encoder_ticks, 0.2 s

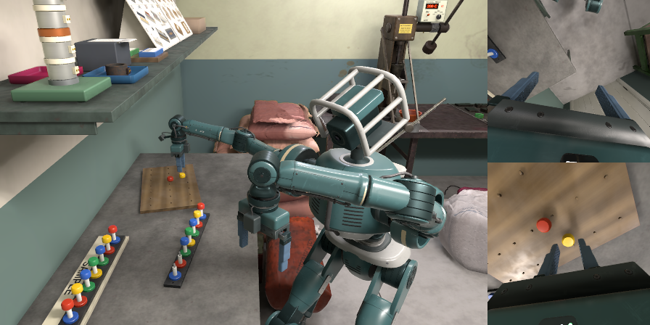R joints 88 105 -74 49 -99 101 -5, 134 -790 67, -1 0 -100, -79 -62 1, 37. L joints 124 12 -102 67 -57 99 -126, 492 43 232, 0 0 -100, 0 100 0, 110. Torso joints 237. Base. Camera 1004 509 752, -64 -66 -40, -72 70 0
3047,3242,1208,2609,918,3201,1995,37,3461,2180,886,2809,1394,3175,618,110,237,0,0,2048

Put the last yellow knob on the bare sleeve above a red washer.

3046,3240,1209,2608,918,3201,1997,37,3461,2180,886,2809,1394,3175,617,110,237,0,0,2048
